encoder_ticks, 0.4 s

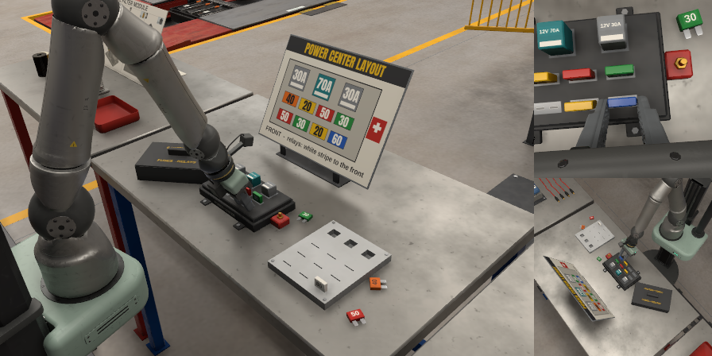R joints 37 14 18 143 49 -2 -57, 413 -125 53, 40 -10 -91, -23 -97 0, 30. Torso joints 521. Base. Camera -341 -796 767, 66 52 -54, 59 -80 -5
2464,2208,2248,3680,2607,2027,1404,30,521,0,0,2048

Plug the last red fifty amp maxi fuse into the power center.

2454,2203,2238,3680,2611,2031,1404,43,521,0,0,2048
